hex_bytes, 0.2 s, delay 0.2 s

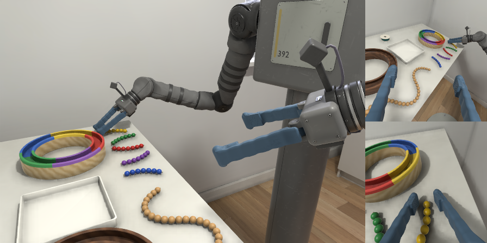R -326 400 941, -69 57 -45, -55 0 84, 34. L 95 187 409, -75 46 48, 50 -8 86, 124. Camera 1214, 0 36 93, 100 0 0

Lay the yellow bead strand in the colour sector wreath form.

8077FF7FA800800800EA3800800800800800800000
